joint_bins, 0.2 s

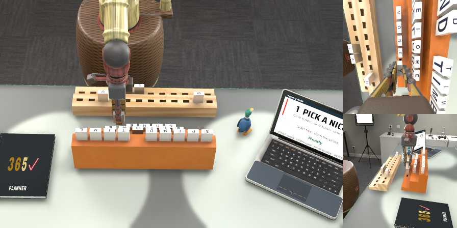R joints 1 11 26 87 0 57 -88, 610 -13 131, -1 0 -100, 100 -6 -1, 15. Torso joints 319. Camera 1821 -1 1590, -63 9 -77, 8 100 4

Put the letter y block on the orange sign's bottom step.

129 132 132 128 128 119 127 16 128
